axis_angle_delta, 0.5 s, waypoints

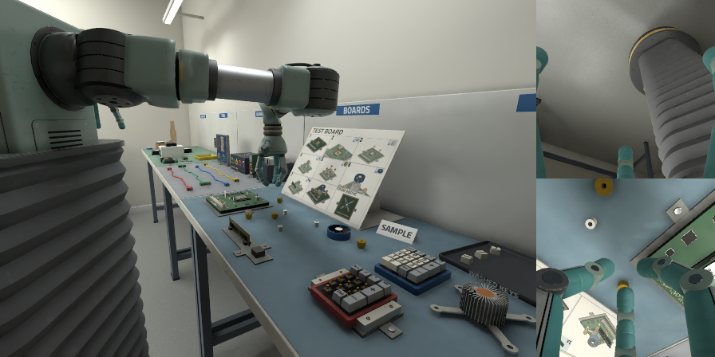R 426 -479 99, 0 0 -100, 71 71 0, 26, tips 0 -21 147, 18 10 147, -18 10 146. L 444 90 283, 0 0 -100, 0 -100 0, 142, tips 0 82 147, 71 -41 147, -71 -41 147. Base. Camera -409 -476 300, 97 2 -22, 1 -100 -1

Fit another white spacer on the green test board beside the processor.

right position: -4.1 -3.8 -3.4; rotation: 0.03 1.00 0.07 0.3; gripper: 2.6; thumb: 0.0 0.0 0.0; index: 0.0 0.0 0.0; middle: 0.0 0.0 0.0
left position: 0.0 0.0 0.0; rotation: 0.75 -0.67 -0.05 0.1
base: 0.0 0.0 0.0
